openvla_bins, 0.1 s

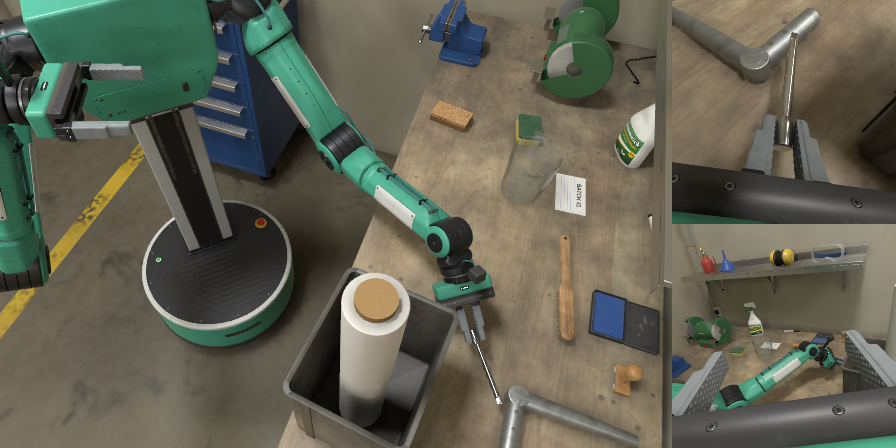R -299 -180 721, 99 -3 11, 9 81 -58, 110. L 282 226 1020, 26 96 8, -96 26 2, 17. Camera 1046, 0 -56 -83

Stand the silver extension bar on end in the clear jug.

128 128 128 128 128 128 255 135 112 123 137 144 121 3
